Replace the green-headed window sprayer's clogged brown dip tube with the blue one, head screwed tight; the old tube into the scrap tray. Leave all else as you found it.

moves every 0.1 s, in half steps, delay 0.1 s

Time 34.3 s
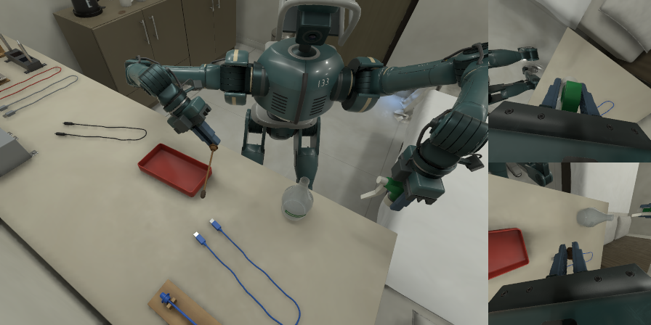C551 R482629368561576477574435485011e415620439 L591626324500600500478500402034e638574383

R454528519483474520500
R452528519483472520500
R455528517485472521500
R455528517486472519500
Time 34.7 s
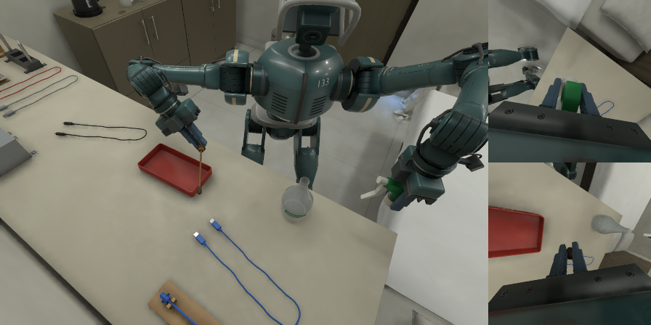C551 R472636372554582479584446508011e415623445 L591626324500600500478500402034e638574383

R453528517486472519500e504518522
R452530519486472519500e504518520
R453528517488470519500e504518520
R453528517488470519500
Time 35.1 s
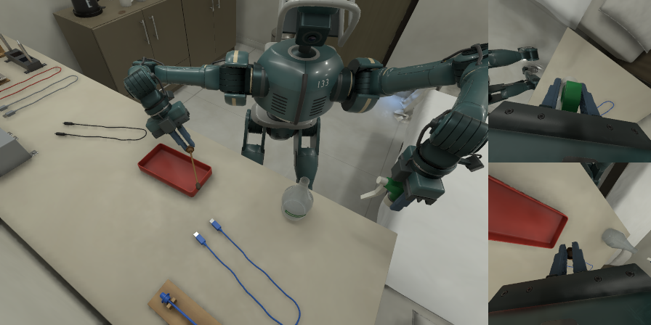C551 R462642376546587482586461532011e416627450 L591626324501600500478500402034e638575383

R453528517488470517500
R454530519490470518500
R452528519490468518500
R452528519492468518500
